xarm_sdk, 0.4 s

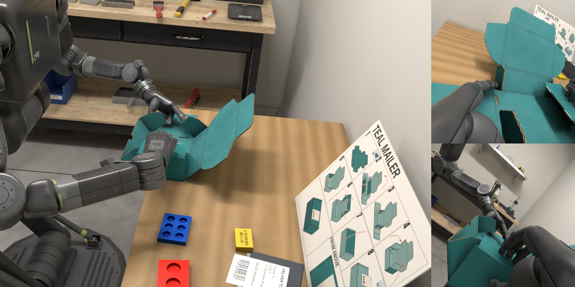R 385 -103 908, 1 56 -83, 0 83 56, 42, tips 15 20 124, 21 77 125, 4 79 125, -12 74 122, -28 76 110. L 370 92 875, 3 -86 -51, -100 -5 2, 96, tips 9 13 121, 24 -128 112, 4 -140 114, -10 -38 60, -21 -38 56. Base. Camera 535 -1088 1637, 0 83 -56, 100 5 8
right.set_servo_cartesian([385.4, -103.3, 908.4, 146.1, 0.8, 179.7])
right.set_gripper_position(375)
right.move_thumb(15.3, 20.5, 124.0)
right.move_index(21.2, 77.2, 125.2)
right.move_middle(3.9, 78.5, 124.8)
right.move_ring(-12.1, 74.3, 122.0)
right.move_little(-27.8, 76.2, 109.6)
left.set_servo_cartesian([370.3, 91.9, 874.9, 177.9, -59.4, -85.4])
left.set_gripper_position(850)
left.move_thumb(8.8, 13.2, 121.1)
left.move_index(24.3, -128.1, 112.0)
left.move_middle(4.0, -139.7, 113.5)
left.move_ring(-9.7, -37.6, 59.6)
left.move_little(-20.9, -37.7, 55.9)
base.move(0.0, 0.0, 0.0)

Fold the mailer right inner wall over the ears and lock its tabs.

right.set_servo_cartesian([382.8, -150.6, 927.2, 130.0, 0.3, 177.7])
right.set_gripper_position(423)
right.move_thumb(14.6, 15.5, 123.9)
right.move_index(21.1, 78.4, 125.1)
right.move_middle(3.9, 78.5, 125.9)
right.move_ring(-12.1, 79.0, 122.0)
right.move_little(-27.8, 80.9, 109.6)
left.set_servo_cartesian([370.3, 90.6, 871.6, 177.0, -60.4, -84.9])
left.move_thumb(9.5, 11.8, 121.8)
left.move_index(24.4, -128.4, 112.6)
left.move_middle(3.4, -139.5, 113.7)
left.move_ring(-10.2, -37.1, 59.1)
left.move_little(-19.2, -38.3, 52.2)
base.move(0.0, -0.2, 0.0)
